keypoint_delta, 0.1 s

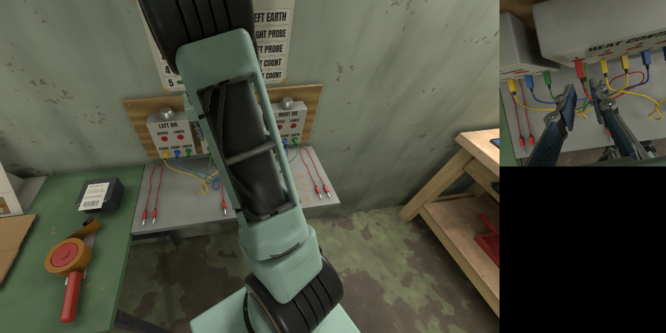R -155 512 616, -8 95 29, 98 2 21, 23. Camera 749, 0 74 67, 100 0 0

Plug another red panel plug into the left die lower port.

R520492460486500484478500504
